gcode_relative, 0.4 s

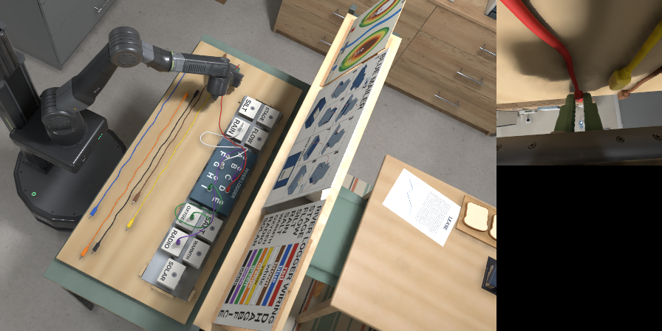R 565 493 34, 3 82 -58, -100 3 0, 11. Base. Camera 859 -644 1667, -4 43 -90, 90 41 16

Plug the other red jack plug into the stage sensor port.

G91 G1 X13.3 Y-8.0 Z62.7 A-8.4 B0.5 C6.9 S0.0
